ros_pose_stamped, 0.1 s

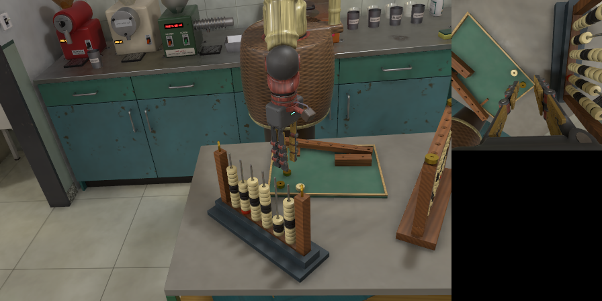R 638 -41 147, -1 0 -100, 70 -71 0, 35. Base. Camera 1549 -78 781, -83 -12 -54, -6 99 -12
pose: {position: {x: 0.6378, y: -0.0412, z: 0.1468}, orientation: {x: -0.926, y: -0.378, z: 0.004, w: 0.000}}
gripper: {position: 0.0354}
base: {forward: 0.0000, left: 0.0000, turn_left: 0.000}

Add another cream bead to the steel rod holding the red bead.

pose: {position: {x: 0.6203, y: -0.0209, z: 0.1045}, orientation: {x: -0.926, y: -0.378, z: 0.002, w: 0.002}}
base: {forward: 0.0001, left: 0.0000, turn_left: 0.000}
